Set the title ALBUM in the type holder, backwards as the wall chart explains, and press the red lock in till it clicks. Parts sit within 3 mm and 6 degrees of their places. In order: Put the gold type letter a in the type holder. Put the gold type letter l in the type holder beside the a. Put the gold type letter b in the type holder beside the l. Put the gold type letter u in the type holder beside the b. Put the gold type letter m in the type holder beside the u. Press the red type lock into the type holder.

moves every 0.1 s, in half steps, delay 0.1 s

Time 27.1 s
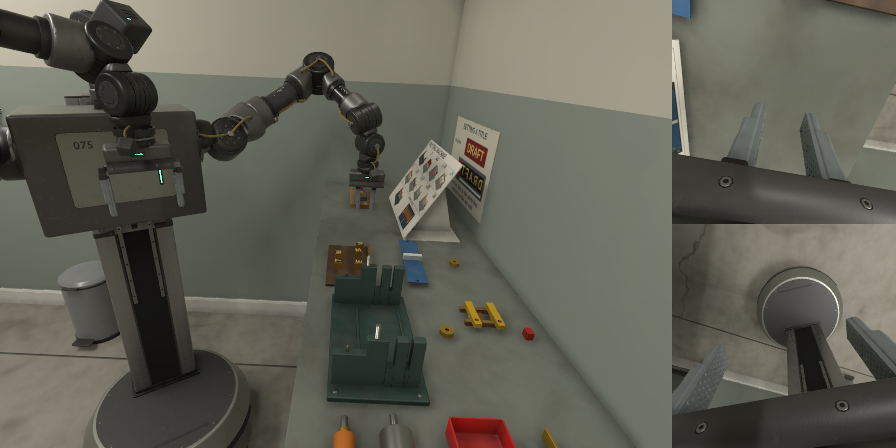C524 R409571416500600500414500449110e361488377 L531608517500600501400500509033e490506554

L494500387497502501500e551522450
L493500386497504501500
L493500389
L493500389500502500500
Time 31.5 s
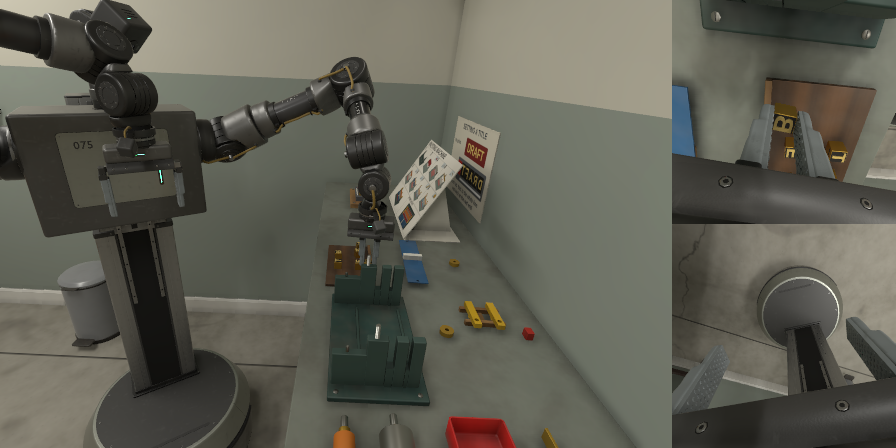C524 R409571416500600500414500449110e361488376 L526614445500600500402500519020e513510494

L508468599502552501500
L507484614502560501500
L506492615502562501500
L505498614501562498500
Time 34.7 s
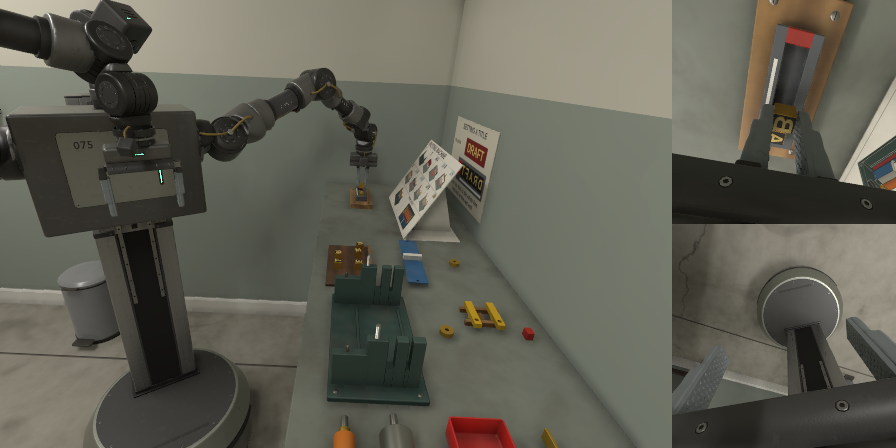C524 R409571416500600500414500449110e361488376 L536613604500600500600500495020e488514561

hold
hold
L497500501
hold
hold
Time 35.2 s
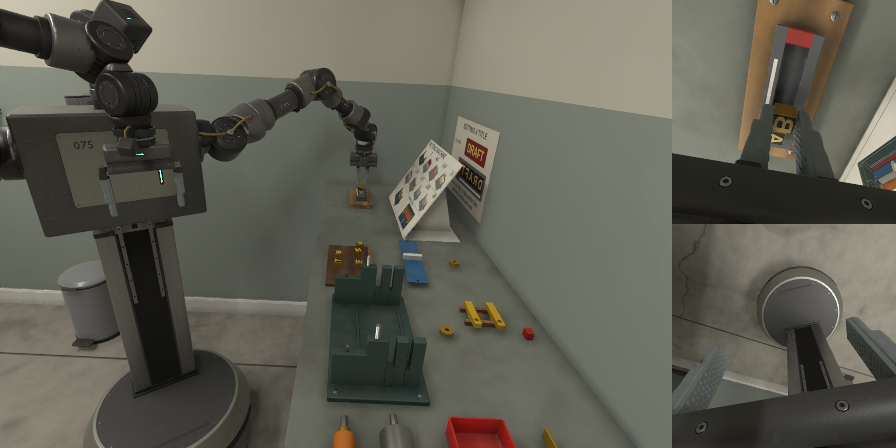C524 R409571416500600500414500449110e361488376 L536613604500600500600500496020e488514561

hold
L500510500
L500522500
L501528498
L501528498
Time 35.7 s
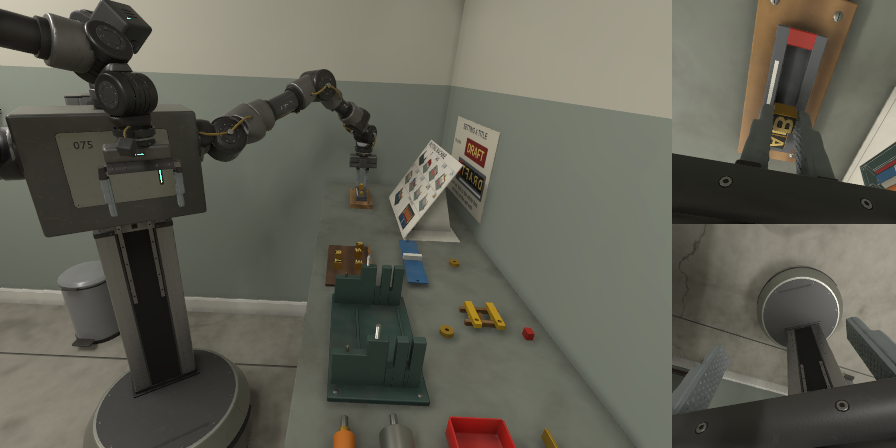C524 R409571416500600500414500449110e361488376 L536615604500600500600500496020e489516561

L499522497
L498516496
L498508496
hold
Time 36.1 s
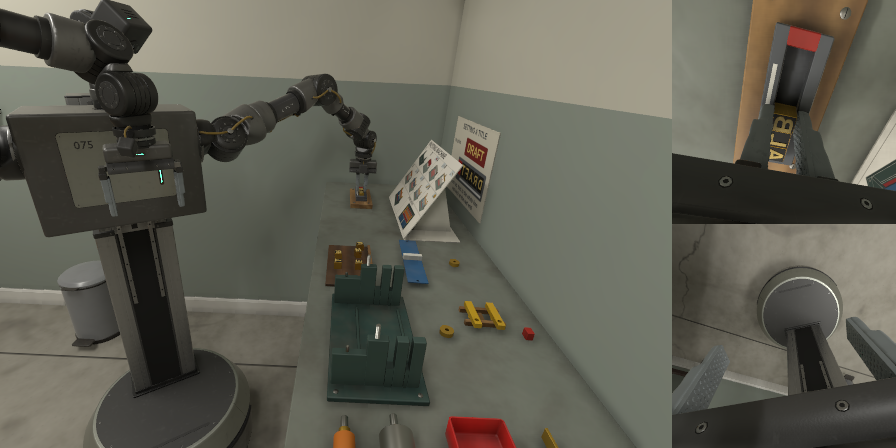C524 R409571416500600500414500449110e361488376 L536620604500600500600500496020e490519562

hold
L499500497500500500513
hold
hold
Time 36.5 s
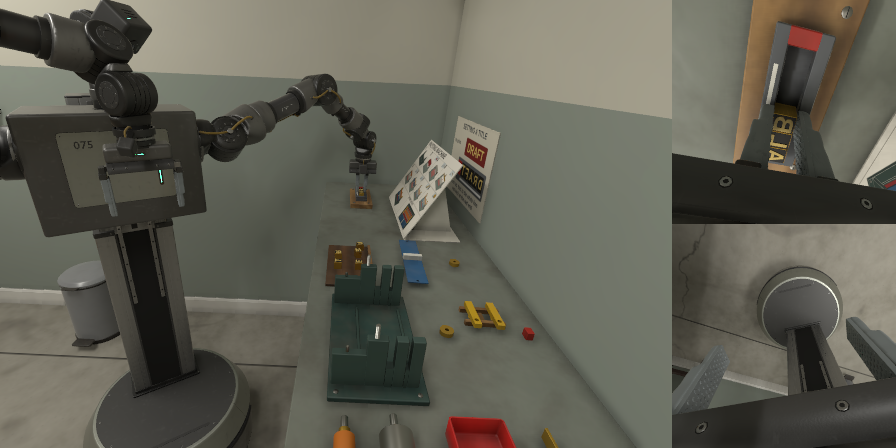C524 R409571416500600500414500449110e361488376 L536620604500600500600500496022e490519562

L499500502
hold
L500500500
hold
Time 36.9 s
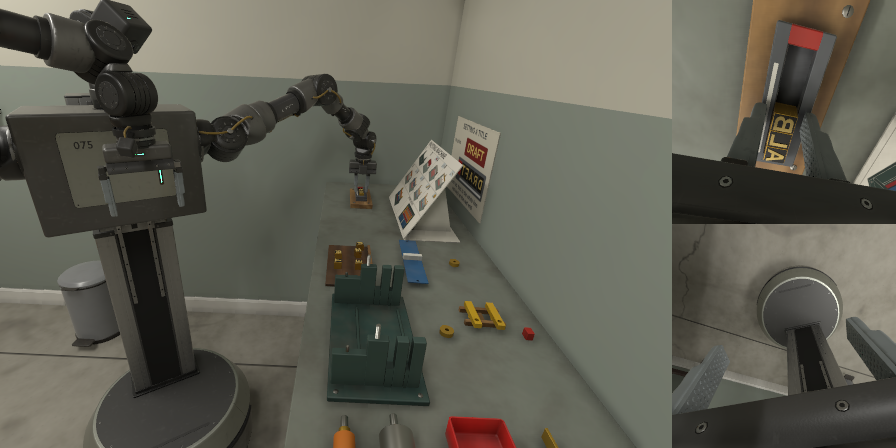C524 R409571416500600500414500449110e361488376 L536620604500600500600500496033e490519562

hold
hold
L500476500
L498454496
L495440472500498500500
